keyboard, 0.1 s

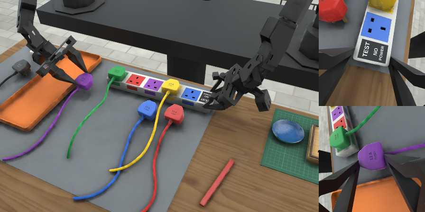R -261 567 725, 63 76 -16, -49 22 -84, 46. L 133 591 635, -55 81 23, 39 0 92, 60. Camera 1384, -2 70 72, 100 2 0

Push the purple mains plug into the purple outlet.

R> d6 r17 s2 k2 q1 j1 x10 L> x10
